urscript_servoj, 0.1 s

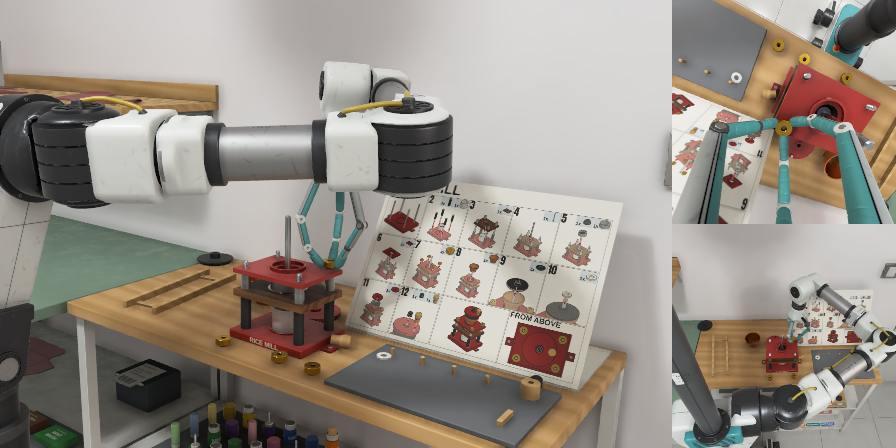R joints 100 67 -87 105 -83 98 138, 463 -295 141, -3 4 -100, 17 98 4, 20, tips 0 -17 199, 15 8 199, -14 8 199. Torso joints 328. Base. Camera -531 -906 471, 83 50 -22, 52 -85 2
servoj([1.7391, 1.1772, -1.5172, 1.8323, -1.4403, 1.7086, 2.4117])
rq_move(225)
set_thumb([0.000, -0.017, 0.199])
set_index([0.015, 0.008, 0.199])
set_middle([-0.014, 0.008, 0.199])
set_torso([0.328])
set_base([0.000, 0.000, 0.0000])

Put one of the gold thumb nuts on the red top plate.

servoj([1.7475, 1.1826, -1.5223, 1.8352, -1.4366, 1.7054, 2.6630])
rq_move(223)
set_index([0.016, 0.009, 0.199])
set_middle([-0.015, 0.009, 0.199])
set_torso([0.326])
